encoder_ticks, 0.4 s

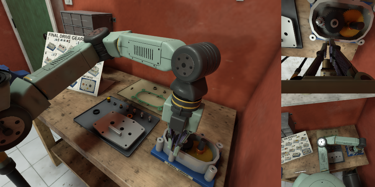R joints -33 108 78 110 69 94 -113, 626 -189 94, 0 -1 -100, 55 -84 0, 6. Torso joints 615. Base. Camera 410 -372 432, 40 74 -54, 89 -46 4
1668,3274,2937,3303,2832,3119,764,6,615,0,0,2048

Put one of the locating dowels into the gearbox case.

1668,3268,2946,3308,2840,3111,762,0,615,0,0,2048
